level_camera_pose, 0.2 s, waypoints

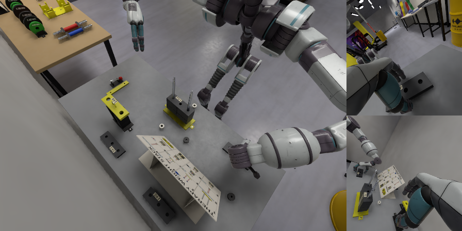R -143 491 675, 3 95 -31, 12 -31 -94, 67, tips 21 14 153, 30 102 155, 6 102 155. L 392 850 249, 2 100 2, -70 3 -71, 70, tips 21 -13 153, 30 -103 155, 5 -103 154. Base. Camera 881, 3 87 50, 100 -3 0
R464623419503595469512469406067t500500500i500500500m500500500 L598712312502600502430503429070t500500500i500500500m500500500 B500500500

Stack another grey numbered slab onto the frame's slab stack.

Ri500501499 L598716312502600501430502429070 B501500500
